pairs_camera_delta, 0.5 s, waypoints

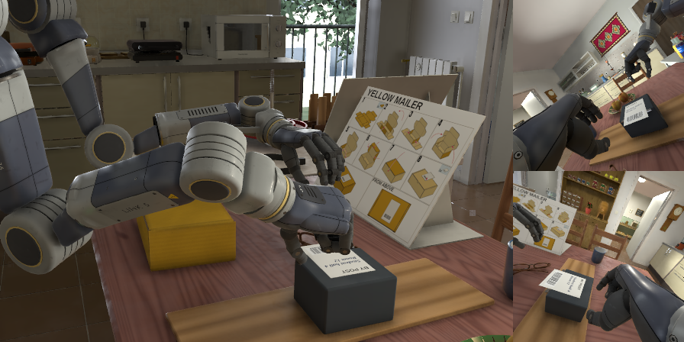R 87 105 734, 14 75 64, 95 -30 14, 26, tips 15 18 124, 15 75 125, 6 43 74, -10 40 66, -21 39 60. L 109 24 979, 35 89 -27, -47 42 78, 37, tips 15 -21 124, 21 -73 126, 4 -73 125, -12 -73 122, -27 -75 109. Base. Camera 1219, 1 -96 -30

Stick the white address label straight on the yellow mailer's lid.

R: position x=+0 y=+0 z=+0 grip=+1 thumb thumb_x=+0 thumb_y=+0 thumb_z=+0 index index_x=+0 index_y=+0 index_z=+0 middle middle_x=+0 middle_y=+0 middle_z=+0 ring ring_x=+0 ring_y=+0 ring_z=+0 little little_x=+0 little_y=+0 little_z=+0 | L: position x=-8 y=+76 z=-39 rotation rx=-7.2 ry=+16.5 rz=+0.0 grip=-1 thumb thumb_x=+0 thumb_y=+1 thumb_z=+0 index index_x=+0 index_y=+1 index_z=+0 middle middle_x=+0 middle_y=+0 middle_z=+0 ring ring_x=+0 ring_y=+0 ring_z=+0 little little_x=+0 little_y=+0 little_z=+0 | base forward=+0 left=+0 turn_left=+0.0
